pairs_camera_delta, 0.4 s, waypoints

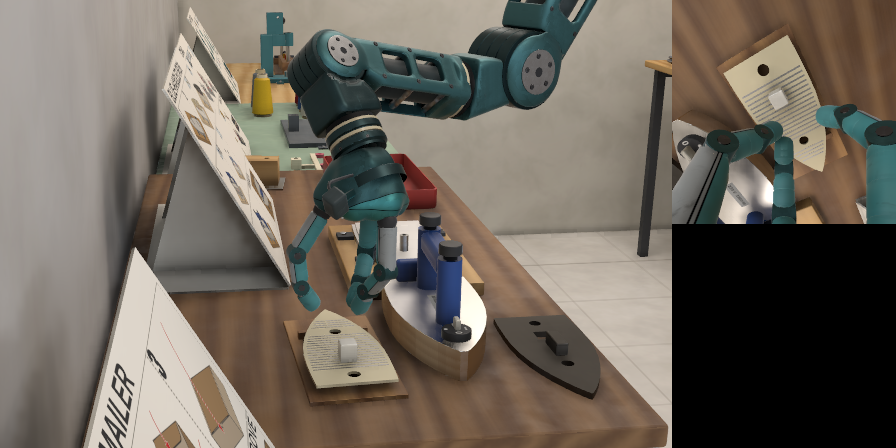R 17 77 1028, -8 97 24, -67 -24 71, 25, tips 0 -10 153, 37 21 153, -8 5 153. Base. Camera 452, 0 -96 -29

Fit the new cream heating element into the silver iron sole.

position x=+8 y=+14 z=-21 rotation rx=+2.5 ry=+2.9 rz=-4.1 grip=-1 index index_x=+0 index_y=+0 index_z=+0 middle middle_x=+0 middle_y=+0 middle_z=+0 | base forward=+0 left=+0 turn_left=+0.0
